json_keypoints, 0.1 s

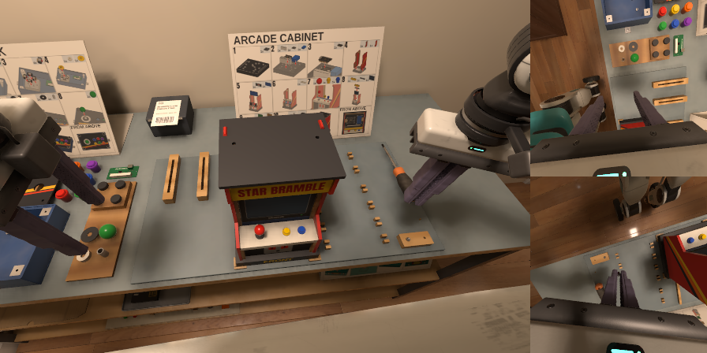R 330 -313 175, 1 -1 -100, 46 89 0, 7. L 329 230 228, 0 1 -100, 100 -4 0, 70. Base. Head -8 54. Camera 142 -10 547, 58 -8 -81, -14 -99 0
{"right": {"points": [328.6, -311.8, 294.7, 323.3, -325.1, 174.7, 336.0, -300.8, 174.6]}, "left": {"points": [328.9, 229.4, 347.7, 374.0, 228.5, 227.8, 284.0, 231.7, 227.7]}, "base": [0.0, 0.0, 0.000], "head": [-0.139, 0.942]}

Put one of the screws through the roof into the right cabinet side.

{"right": {"points": [341.3, -279.6, 330.7, 339.1, -289.2, 210.7, 344.0, -269.6, 210.7]}, "left": {"points": [329.0, 229.6, 347.7, 374.0, 228.5, 227.8, 284.1, 231.7, 227.7]}}
